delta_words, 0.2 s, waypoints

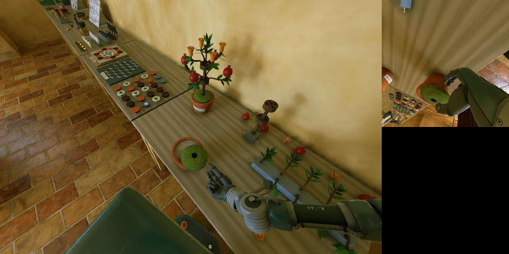R 80 556 204, -56 10 82, 5 100 -8, 53, tips 15 13 125, 23 81 125, 6 81 126, -10 40 66, -21 39 60. Base. Camera 1514, 0 79 61, 100 0 0

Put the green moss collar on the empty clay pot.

R up 10 tipnear 7 cw 4 tipright 4 open 1t500500500i500500500r500500500l500500500
